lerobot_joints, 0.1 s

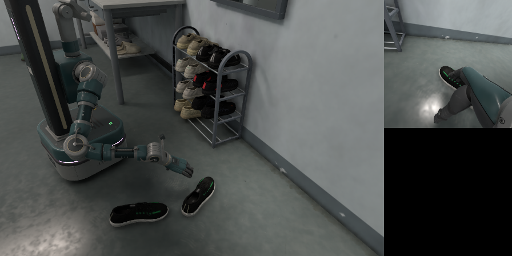R joints -50 32 52 100 68 -43 15, 234 -569 135, 27 26 -93, 67 -74 -2, 96, tips 15 -12 123, 21 104 125, 4 106 125, -13 106 121, -28 105 102. Torso joints 52. Base. Camera -405 -1289 1057, 58 58 -57, 72 -70 2
{"j1.pos": -50.5, "j2.pos": 31.7, "j3.pos": 51.6, "j4.pos": 100.0, "j5.pos": 67.9, "j6.pos": -43.3, "j7.pos": 14.7, "grip.pos": 100, "thumb_x.pos": 15.1, "thumb_y.pos": -12.2, "thumb_z.pos": 123.0, "index_x.pos": 21.1, "index_y.pos": 104.1, "index_z.pos": 124.8, "middle_x.pos": 3.8, "middle_y.pos": 106.2, "middle_z.pos": 125.1, "ring_x.pos": -13.0, "ring_y.pos": 106.5, "ring_z.pos": 121.2, "little_x.pos": -28.1, "little_y.pos": 104.5, "little_z.pos": 102.1, "t1.pos": 52.0, "forward.pos": 0.0, "left.pos": 0.0, "turn_left.pos": 0.0}

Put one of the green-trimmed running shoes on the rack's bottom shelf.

{"j1.pos": -49.3, "j2.pos": 29.6, "j3.pos": 56.9, "j4.pos": 91.9, "j5.pos": 73.7, "j6.pos": -41.7, "j7.pos": 14.9, "grip.pos": 100, "thumb_x.pos": 15.2, "thumb_y.pos": -12.2, "thumb_z.pos": 123.1, "index_x.pos": 21.1, "index_y.pos": 106.2, "index_z.pos": 124.6, "middle_x.pos": 3.9, "middle_y.pos": 106.4, "middle_z.pos": 125.8, "ring_x.pos": -12.9, "ring_y.pos": 106.1, "ring_z.pos": 121.5, "little_x.pos": -28.1, "little_y.pos": 103.9, "little_z.pos": 102.8, "t1.pos": 51.9, "forward.pos": 0.0, "left.pos": 0.1, "turn_left.pos": 0.0}
